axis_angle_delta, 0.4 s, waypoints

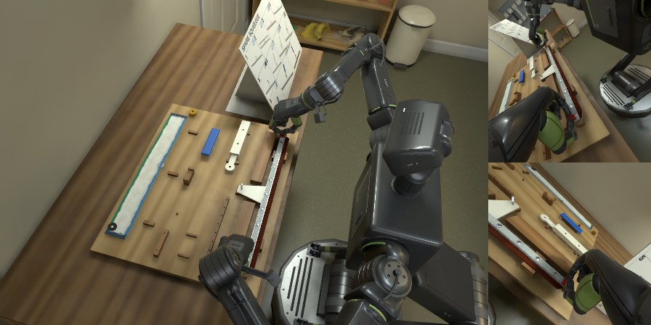R 357 -197 47, 0 1 -100, 99 14 0, 0, tips 17 40 105, 20 51 107, 7 44 68, -10 41 61, -22 41 55. L 359 260 49, -5 6 -100, 1 100 6, 2, tips 17 -34 107, 18 -56 108, 7 -45 64, -10 -42 58, -22 -42 52. Base. Camera 289 621 945, 13 -59 -79, -96 -27 4

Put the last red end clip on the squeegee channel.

right position: 0.0 -0.1 0.0; rotation: 0.70 -0.72 -0.02 0.2; gripper: 0.0; thumb: 0.0 0.1 0.0; index: 0.0 -0.1 -0.1; middle: 0.0 0.0 0.0; ring: 0.0 0.0 0.0; little: 0.0 0.0 0.0
left position: -0.2 -0.1 -0.2; gripper: 0.0; thumb: 0.0 -0.4 -0.2; index: 0.1 0.5 -0.3; middle: 0.0 0.0 0.0; ring: 0.0 0.1 0.1; little: 0.1 0.1 0.1
base: 0.0 0.0 0.0
